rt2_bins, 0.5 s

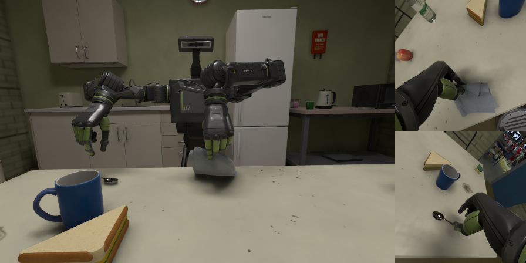R 583 -244 849, 0 1 -100, 99 -15 0, 14, tips 15 26 124, 15 68 125, 6 43 74, -10 40 66, -22 39 59. L 578 86 835, -32 -3 -95, -94 -7 32, 0, tips 10 -37 124, 17 -49 125, 7 -45 63, -10 -43 55, -22 -42 51. Camera 1056 93 989, -98 -9 -18, -9 100 -2

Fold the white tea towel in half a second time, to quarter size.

0 128 128 128 128 128 128 216 128 128 128 128 128 128 128 128 128 128 128 128 128 128 128 100 137 154 127 159 128 254 128 128 128 128 128 128 128 128 128 128 128 128 128 128 128
